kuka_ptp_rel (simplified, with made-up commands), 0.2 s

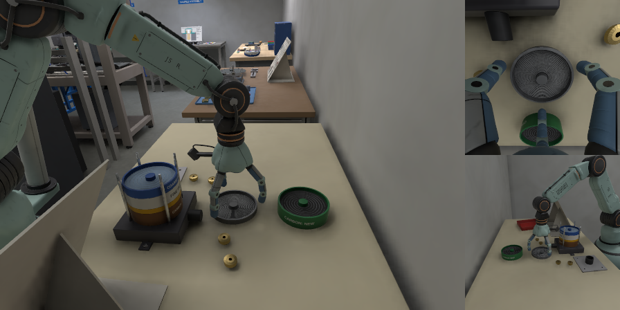R joints -11 20 97 -3 53 -41, 473 92 37, -1 -1 -100, 59 80 -1, 123, tips 0 -72 148, 60 33 147, -60 33 147. Torso joints 168. Base. Camera 500 -430 431, -4 88 -47, 100 2 -5

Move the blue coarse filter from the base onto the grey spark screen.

PTP_REL {A1 -0.21, A2 -3.04, A3 -3.10, A4 0.14, A5 6.16, A6 -0.12}
GRIP(135.6)
SET_thumb({thumb_x 0.0, thumb_y -5.8, thumb_z -1.0})
SET_index({index_x 6.1, index_y 3.6, index_z 0.1})
SET_middle({middle_x -6.1, middle_y 3.6, middle_z 0.1})
